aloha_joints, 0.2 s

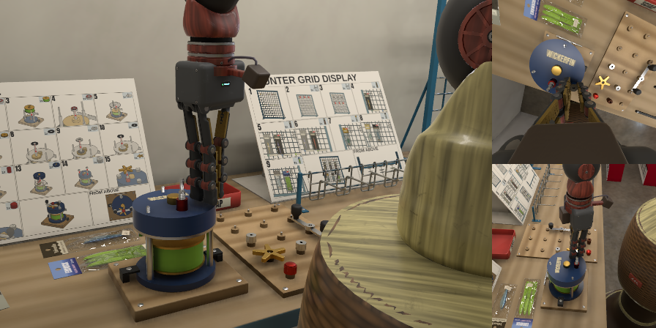R joints 22 -5 37 118 0 29 -6, 382 -138 155, 0 0 -100, -28 -96 0, 15. Torso joints 269. Camera 84 472 385, 36 -89 -28, -93 -38 2
[0.378, -0.095, 0.649, 2.066, 0.001, 0.515, -0.098, 0.11, 0.269]

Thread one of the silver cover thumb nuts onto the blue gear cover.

[0.383, -0.095, 0.649, 2.066, 0.013, 0.517, 0.401, 0.06, 0.269]
